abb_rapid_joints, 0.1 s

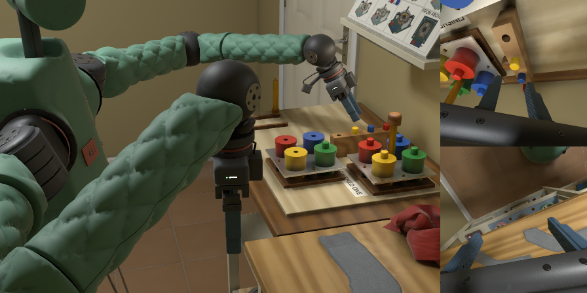R joints 113 87 -85 136 -68 108 -127, 447 -424 1124, 0 0 -100, 0 100 0, 110. L joints 76 64 -70 111 72 -70 28, 815 355 975, 49 -17 -85, 32 95 0, 39. Torso joints 586. Base. Camera 436 -1180 1603, 0 91 -42, 100 -1 -4
T_ROB_R: MoveAbsJ [113.3,86.6,-84.8,136.4,-67.9,108.1,-126.6], vmax, fine, tool0;
T_ROB_R: g_MoveTo 110.0;
T_ROB_L: MoveAbsJ [75.8,64.3,-70.0,110.8,72.3,-70.4,28.1], vmax, fine, tool0;
T_ROB_L: g_MoveTo 39.0;
Set_torso [586.3];
Set_base [0.0,0.0,0.0];

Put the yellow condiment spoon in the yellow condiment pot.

T_ROB_R: MoveAbsJ [113.6,86.5,-84.6,136.2,-67.6,108.4,-126.6], vmax, fine, tool0;
T_ROB_L: MoveAbsJ [76.3,64.4,-70.9,110.9,72.3,-70.0,28.3], vmax, fine, tool0;
Set_torso [582.9];
